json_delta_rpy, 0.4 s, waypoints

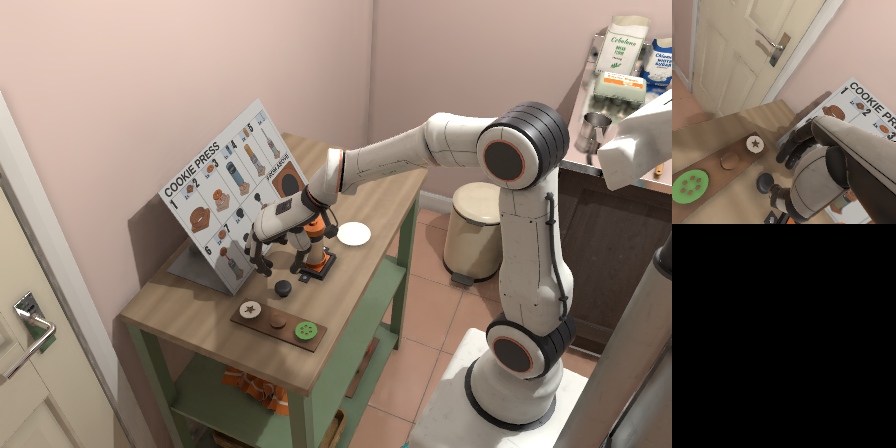R 599 -11 92, 0 -1 -100, 88 47 -1, 38, tips 22 39 175, 33 98 177, 9 98 177, -14 57 93, -30 55 84. Base. Camera 28 691 1057, 38 -62 -68, -85 -52 0

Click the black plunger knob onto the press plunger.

{"arm": {"position": {"x": -1.0, "y": 1.7, "z": -18.0}, "rotation": {"roll": 0.4, "pitch": -0.3, "yaw": -0.1}, "grip": 0.36, "thumb": {"thumb_x": -0.6, "thumb_y": -7.9, "thumb_z": 1.4}, "index": {"index_x": 0.5, "index_y": 3.8, "index_z": 1.1}, "middle": {"middle_x": 0.2, "middle_y": 3.2, "middle_z": 1.2}, "ring": {"ring_x": -0.1, "ring_y": -0.1, "ring_z": 0.9}, "little": {"little_x": 0.2, "little_y": 0.1, "little_z": 1.3}}, "base": {"forward": 0.9, "left": -0.5, "turn_left": 0.0}}
